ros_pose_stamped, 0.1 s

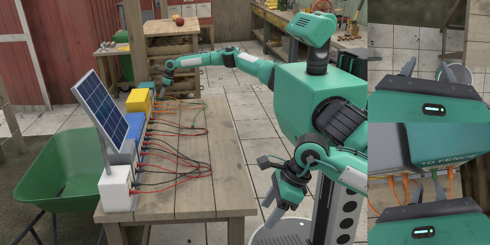R 618 -807 931, 41 -5 -91, -11 -99 1, 30. L 397 447 1034, 41 -10 -91, -25 -97 0, 66. Base. Camera 647 1037 1610, -8 -90 -44, -99 12 -8
right_pose: {position: {x: 0.6179, y: -0.8069, z: 0.9312}, orientation: {x: 0.976, y: -0.051, z: 0.211, w: 0.014}}
right_gripper: {position: 0.0303}
left_pose: {position: {x: 0.3968, y: 0.4474, z: 1.0342}, orientation: {x: 0.968, y: -0.123, z: 0.215, w: 0.026}}
left_gripper: {position: 0.0663}
base: {forward: 0.0000, left: 0.0000, turn_left: 0.000}

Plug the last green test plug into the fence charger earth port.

right_pose: {position: {x: 0.5974, y: -0.7708, z: 0.9383}, orientation: {x: 0.977, y: 0.009, z: 0.211, w: -0.001}}
right_gripper: {position: 0.0623}
left_pose: {position: {x: 0.3963, y: 0.4475, z: 1.0343}, orientation: {x: 0.968, y: -0.123, z: 0.215, w: 0.027}}
base: {forward: 0.0002, left: 0.0000, turn_left: 0.000}
